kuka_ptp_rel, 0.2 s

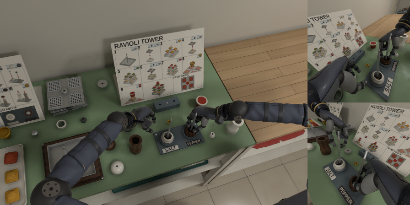R joints 84 55 -105 109 76 -30 46, 509 -118 59, -19 40 -90, 92 38 -2, 9, tips 16 30 124, 15 63 126, 7 44 66, -10 42 59, -22 41 54. L joints 93 39 -110 91 116 -30 7, 558 51 92, -28 -37 -89, -79 61 -1, 16, tips 15 -25 124, 15 -69 126, 6 -44 74, -10 -40 66, -22 -39 60. Torso joints 709. Base. Camera 158 266 1015, 46 -24 -85, -35 -93 7

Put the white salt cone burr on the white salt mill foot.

R: GRIP(15.9)
R: SET_thumb({thumb_x 0.0, thumb_y -2.3, thumb_z 0.0})
R: SET_index({index_x 0.1, index_y 4.0, index_z -0.1})
R: SET_middle({middle_x 0.1, middle_y -1.4, middle_z 3.7})
R: SET_ring({ring_x 0.0, ring_y 0.0, ring_z 2.1})
R: SET_little({little_x -0.3, little_y 0.0, little_z 1.9})
L: GRIP(15.3)
